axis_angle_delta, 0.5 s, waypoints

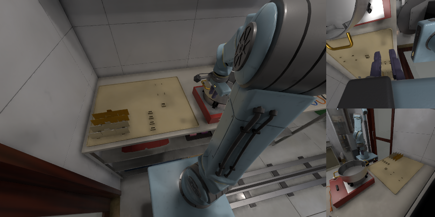R 390 -155 243, 4 0 -100, -100 1 -4, 18. Base. Head -12 51. Camera 15 169 648, 62 -13 -77, -21 -98 0

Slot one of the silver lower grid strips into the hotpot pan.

position: 0.2 19.0 0.0; rotation: 0.07 1.00 -0.04 0.9
base: 0.0 0.0 0.0
